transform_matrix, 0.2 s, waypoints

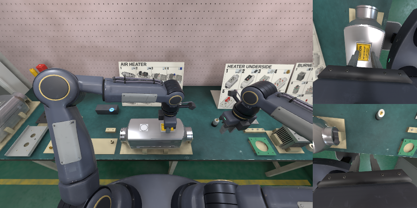R 320 -310 192, 0 0 -100, 17 -99 0, 30. L 355 -54 166, 0 0 -100, -100 -1 0, 36. Base. Head 0 49. Camera 50 -2 677, 66 0 -75, 0 -100 0
right matrix: 0.985 0.171 -0.002 0.320 0.171 -0.985 0.002 -0.310 -0.002 -0.002 -1.000 0.192; gripper: 0.030
left matrix: 0.014 -1.000 0.000 0.355 -1.000 -0.014 0.000 -0.054 0.000 0.000 -1.000 0.166; gripper: 0.036
base: 0.000 0.000 0.000
head: 0.001 0.851

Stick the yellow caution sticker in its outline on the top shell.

right matrix: 0.985 0.171 -0.002 0.320 0.171 -0.985 0.001 -0.310 -0.002 -0.001 -1.000 0.192
left matrix: 0.014 -1.000 0.004 0.357 -1.000 -0.014 0.001 -0.046 0.000 -0.004 -1.000 0.173; gripper: 0.008
head: 0.000 0.851
